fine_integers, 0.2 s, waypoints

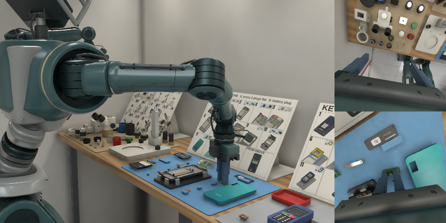R 498 -297 17, 0 0 -100, -24 -97 0, 16. L 365 430 295, 0 0 -100, 0 -100 0, 110. Base. Camera -278 -1026 415, 59 79 -17, 80 -60 1
49823,-29696,1697,31153,-3753,-36,1646,36539,42992,29541,-31416,-17,0,11000,0,0,0

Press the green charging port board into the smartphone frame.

49809,-29704,1128,31155,-3745,-28,1646,36541,42993,29539,-31418,-18,0,11000,0,10,2
